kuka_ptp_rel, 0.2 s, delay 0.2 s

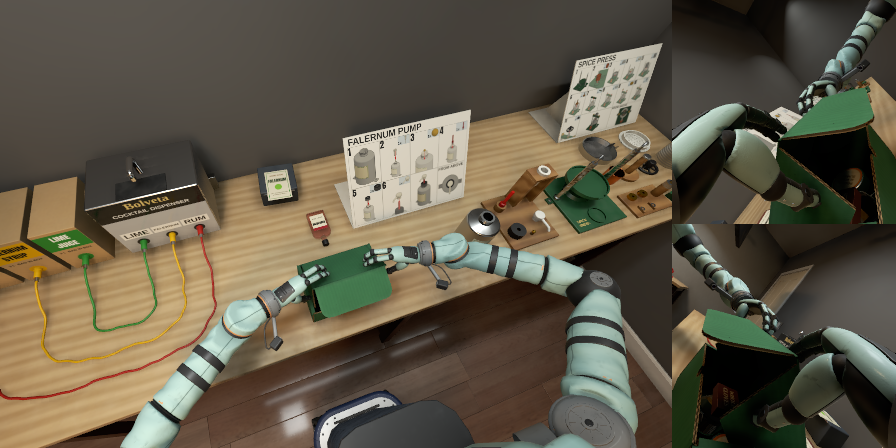R joints 61 65 -71 100 -6 29 73, 492 -90 1023, 12 69 -71, 32 65 68, 61, tips 12 2 104, 17 75 105, 3 76 105. L joints 54 62 -58 104 -32 23 100, 490 72 1033, 14 -68 -72, -35 65 -68, 70, tips 13 2 104, 18 -81 105, 3 -81 106. Torso joints 289. Base. Camera 226 150 1797, 47 -20 -86, -33 -94 5

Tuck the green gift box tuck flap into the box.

R: PTP_REL {A1 9.68, A2 1.00, A3 -8.84, A4 0.42, A5 -4.01, A6 -0.55, A7 6.96}
R: GRIP(58.3)
L: PTP_REL {A1 10.94, A2 3.73, A3 -9.36, A4 4.38, A5 -4.66, A6 -1.65, A7 6.81}
L: GRIP(70.3)
